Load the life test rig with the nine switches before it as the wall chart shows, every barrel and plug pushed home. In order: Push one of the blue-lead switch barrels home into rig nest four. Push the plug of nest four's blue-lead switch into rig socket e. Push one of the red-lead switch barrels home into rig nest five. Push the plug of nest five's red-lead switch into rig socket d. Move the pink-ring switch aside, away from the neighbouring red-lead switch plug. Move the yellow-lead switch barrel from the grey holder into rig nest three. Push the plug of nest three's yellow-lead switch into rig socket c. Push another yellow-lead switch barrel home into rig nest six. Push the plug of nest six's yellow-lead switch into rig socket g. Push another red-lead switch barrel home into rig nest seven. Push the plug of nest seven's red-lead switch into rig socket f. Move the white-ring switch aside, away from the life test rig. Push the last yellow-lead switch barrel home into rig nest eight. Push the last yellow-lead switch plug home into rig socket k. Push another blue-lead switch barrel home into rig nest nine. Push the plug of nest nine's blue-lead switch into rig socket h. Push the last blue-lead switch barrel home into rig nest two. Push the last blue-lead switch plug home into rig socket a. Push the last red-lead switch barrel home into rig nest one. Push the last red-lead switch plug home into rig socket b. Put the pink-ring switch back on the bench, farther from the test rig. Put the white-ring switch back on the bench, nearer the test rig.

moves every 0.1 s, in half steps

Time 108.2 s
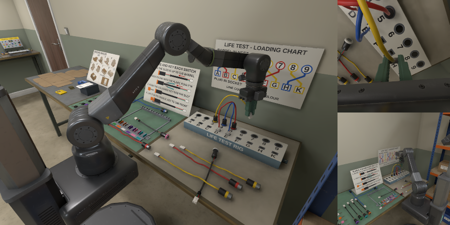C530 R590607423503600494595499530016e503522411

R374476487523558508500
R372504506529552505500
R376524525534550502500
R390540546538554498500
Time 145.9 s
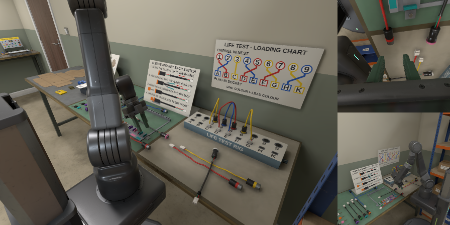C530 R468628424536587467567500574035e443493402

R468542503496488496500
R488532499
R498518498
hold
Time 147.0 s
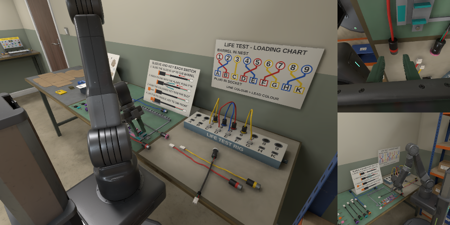C530 R465633424538587468565500576035e437498409

R504500498
hold
hold
hold
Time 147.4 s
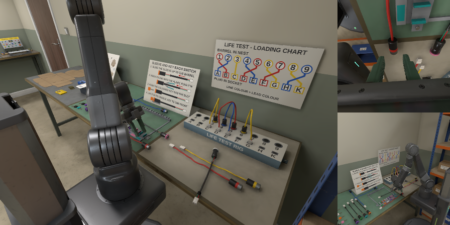C530 R465633424538587468565500576035e438498409

R508506501496510504528
R514514502493520507500
R517518504491526509500
R517520504491528511500
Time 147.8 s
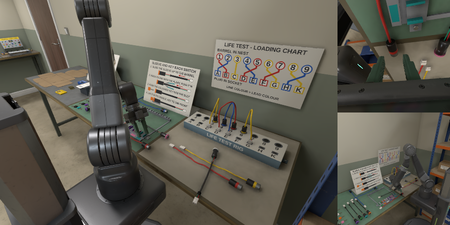C530 R468636425528586458575508565042e441500414

R516522500493524509500
R514522497496516504500
R509528491498508502500
R506534485
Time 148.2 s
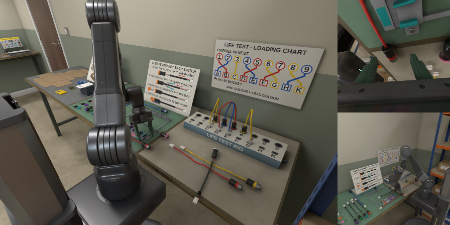C530 R470642424520586453581512557063e446505421

R504532485
R505526487
R503518492
R503514494
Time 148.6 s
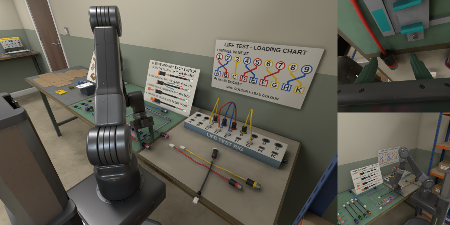C530 R471648422520586453581512557063e446509426

hold
hold
hold
R500500498500500500460
R500500498500500500460
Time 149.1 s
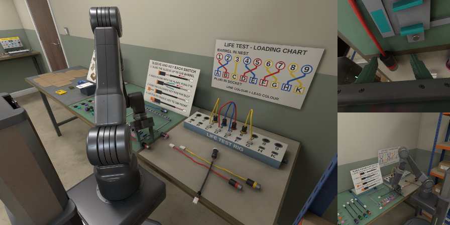C530 R471648422520586453581512557062e446510427

R502498498500500500460
R502498498500500500460
R500500498500500500468
R500500498
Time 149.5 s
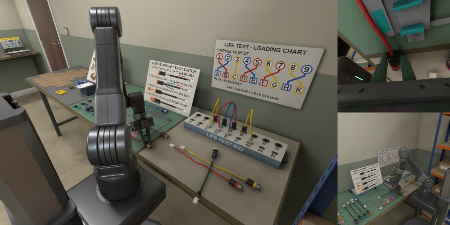C530 R471648422520586453581512557023e446510427

hold
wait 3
R502490498
R502478496
R503460490502498502500
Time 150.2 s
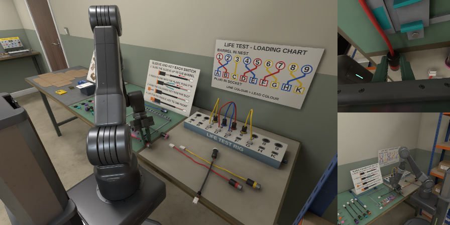C530 R471646422520586453581512557022e446508425

R502442484504496502500
R505422475506494503500
R508406465509492505500
R513394456511490507500
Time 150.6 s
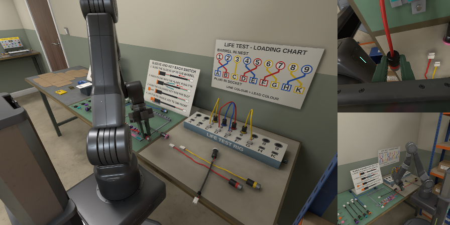C530 R472630417520589458578512561022e449494406

R519388452511490509500
R527386451513490511500
R535386454515490512500
R548388463515490512500
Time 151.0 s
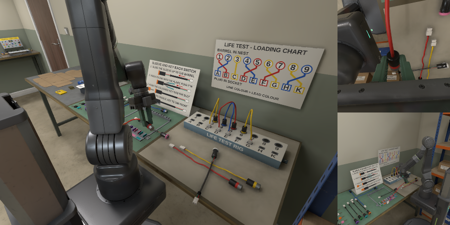C530 R478606407515594469572511568022e455482366

R559392472515490512500
R571398486516494514500
R582406497516498514500
R590418511516500514500
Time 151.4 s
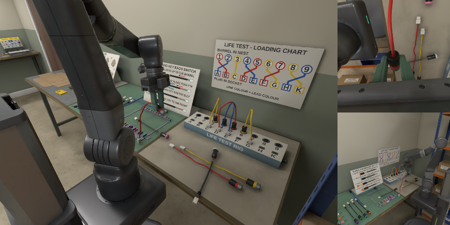C530 R492584403505598482568510573022e452482343

R595428520518504514500
R600440530517508512500
R600450536517510512500
R601460543515512512500
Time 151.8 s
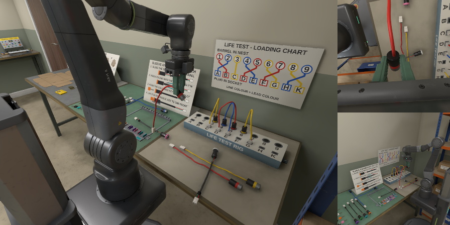C530 R512571409494600495571507570022e453481351

R604466547515514510500
R608472551515516510500
R610478553515516508500
R616482552515516508500
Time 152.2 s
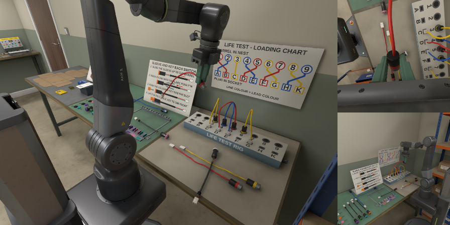C530 R535564420486599507578506563022e468483367

R620484550515516506500
R623484541515514506500
R622484533515514506500
R621484523515514504500
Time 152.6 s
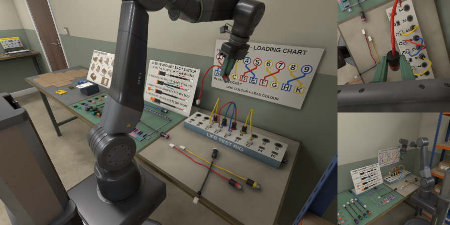C530 R562561429482596519584505555022e489490379

R618486512515512504500
R608488498512510503500
R600494491510510501500
R585502487508508501500
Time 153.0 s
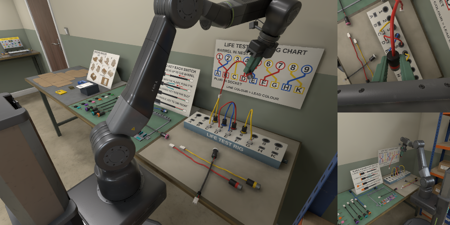C530 R586559430481594529588503548022e509500383

R571512484504506500500
R557522486
R543534489498502496500
R531556493496502496500
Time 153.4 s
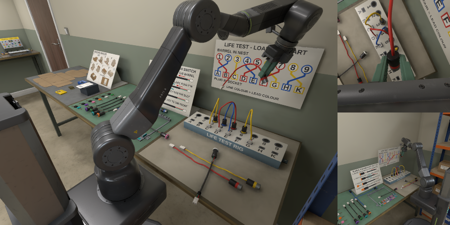C530 R600564427482594530589502546022e520508384

R524576495494502497500
R516596500
R511608505500500498500
R504606504506500501500
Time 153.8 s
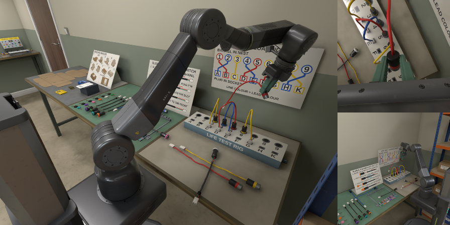C530 R604584427484595528589502545022e525513387

R500596502515500506500
R496582498523500512500
R494576497532500515500
R495572492542500520500
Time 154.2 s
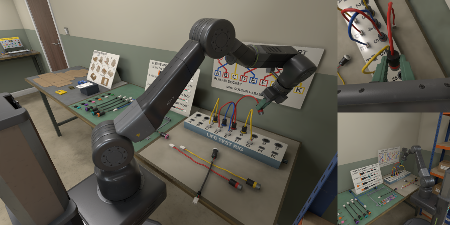C530 R604604427476587542589502546022e532520384

R499570492549500525500
R503566490549500525500
R503562488547500523500
R503556488538502518500
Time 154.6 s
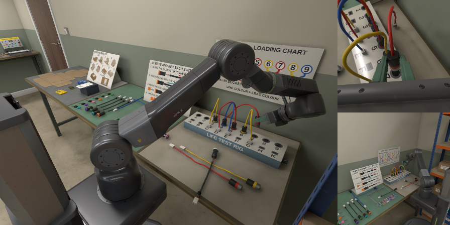C530 R605619425463562569589502546022e546534376

R503550490526500513500
R499538494515500506500
R498524496506500503500
R498510498
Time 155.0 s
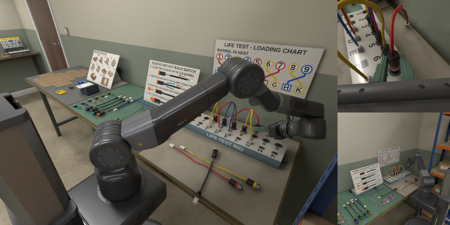C530 R606628424459550576589502546022e552544373

hold
hold
hold
hold
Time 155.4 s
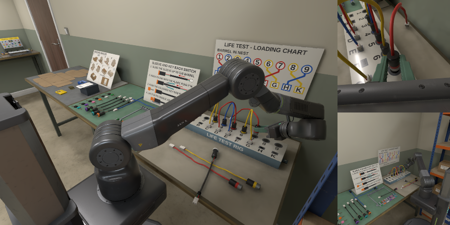C530 R606628424459550576589502546022e552545373

R496498498
R494496499
R494496501
hold
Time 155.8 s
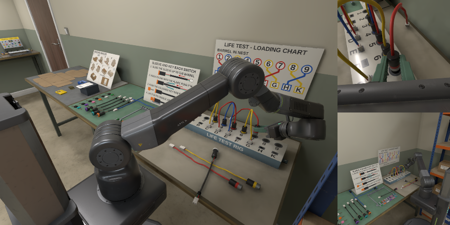C530 R605628424459550576589502546022e552545373

hold
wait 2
R496502500
R496506500502500500500
R496510500
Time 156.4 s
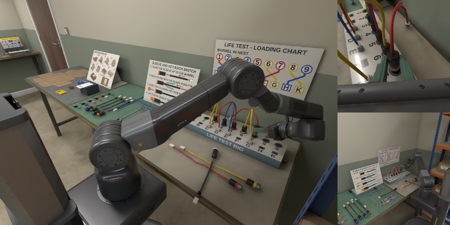C530 R605629424459550576589502546022e552545373

R498508500
R498508500
R498508500
R498508498
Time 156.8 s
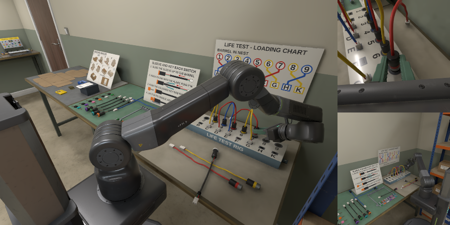C530 R605631424459550576589502546022e553547373

R498508498
R496508500
R496508500
R496510500
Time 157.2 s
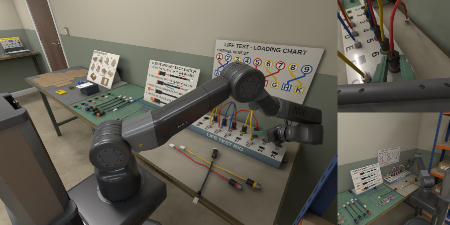C530 R605633424459550577589501546022e553548373

R496512500500500500500
R496512500
R496514500
R496518500
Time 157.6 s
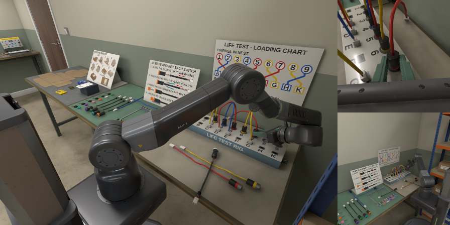C530 R605634424459549577589501546022e554549373

R496518500
hold
hold
hold
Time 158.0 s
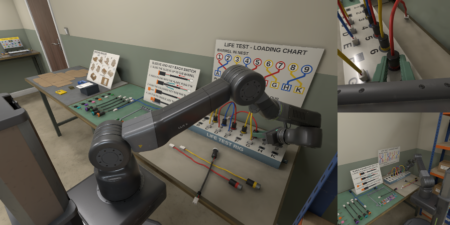C530 R605635424459549577589501546022e554550373

R496502500
R496498500498500500510
hold
hold
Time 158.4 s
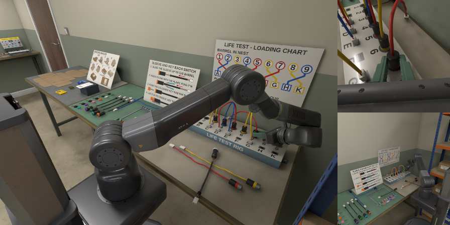C530 R605635424459549577589501546022e554550373

hold
hold
R498498498
hold
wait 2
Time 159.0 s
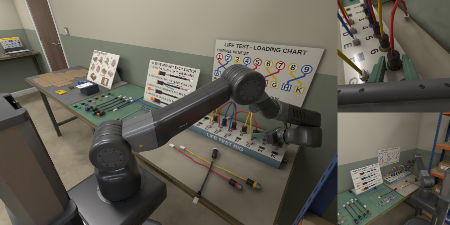C530 R605635424459549577589502546032e554550373

R501490492
R506478483
R516456476498502498500
R520442478496506496500
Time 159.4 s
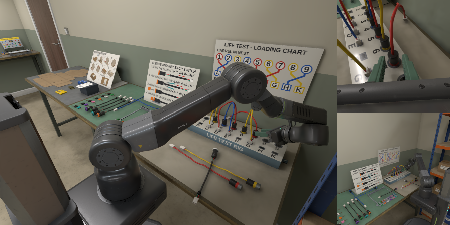C530 R608629420460550577589502545032e553548371

R522438498487512495500
R523446528479522496500
R530460569467536495500
R530476595455548497500
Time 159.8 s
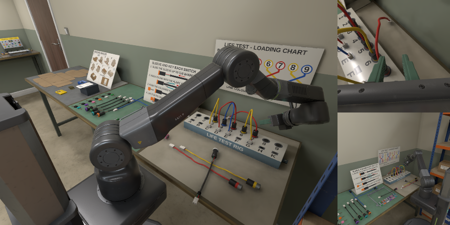C530 R614620429477566572597506525032e547536375

R523486602450558501500
R512490593450566505500
R498490573457570511500
R483490552463572516500
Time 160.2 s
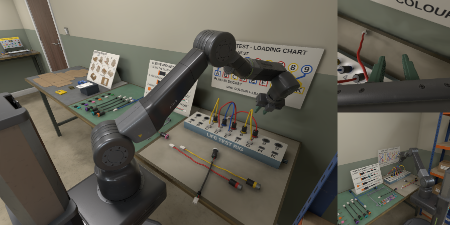C530 R616618447502586550596513474032e535527392

R469488531472574521500
R460486518478576524500
R455486511485580526500
R453488509489584527500
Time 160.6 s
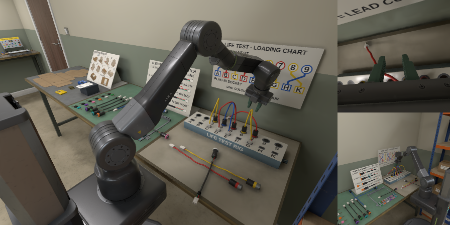C530 R608615451509594533562521425032e525520399

R453490511495588527500
R455496515499590526500
R462500522503590524500
R467504528507590523500
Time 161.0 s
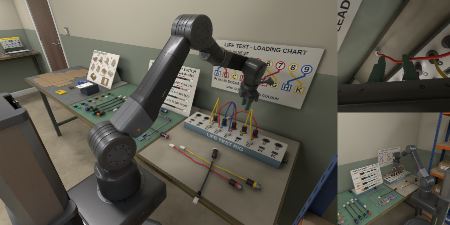C530 R599615455511596527498527404032e519516402

R470508535512590521500
R474512539514590517500
R479518545516590514500
R483524546517588510500
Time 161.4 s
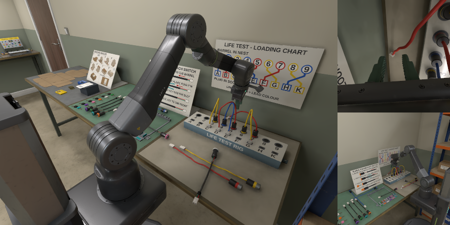C530 R595618464517595527436532430032e515516406

R487530548519584506500
R489534547519578504500
R492542541514564502500
R497548532512548501500
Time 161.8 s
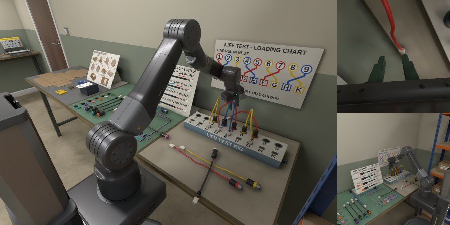C530 R593627473529592526410535475032e512520414

R500540522508528499500
R501528510504514500500
R500514502
hold
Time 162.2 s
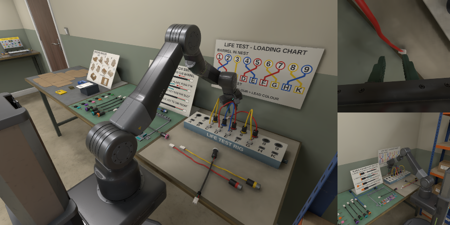C530 R593632476531591525408536485032e513524418

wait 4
R500498498
hold
hold
hold
R498488500500500500496
R498476498
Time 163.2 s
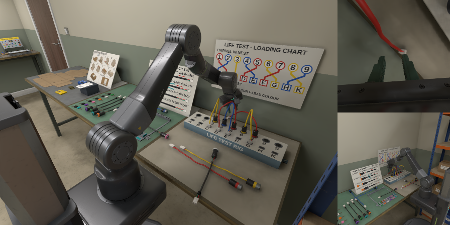C530 R593632475531591525408536485032e513524418

R497456490500498500500
R494446481498496504500
R486452465497494510500
R481470454496492517500
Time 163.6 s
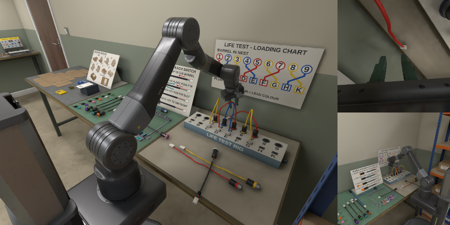C530 R592622472528593525407532482028e511518413

R481482456499494524500
R484488467503496532500
R502490482506498534500
R521492490507498531500
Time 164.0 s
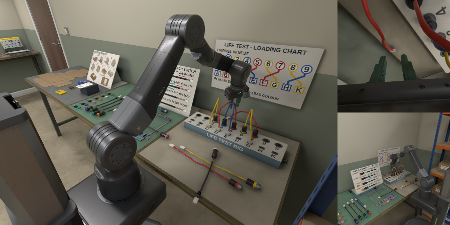C530 R590619464507596527403513479028e515517408

R532504495505496526500
R534516494504496518500
R522524496
R508520497500500502500
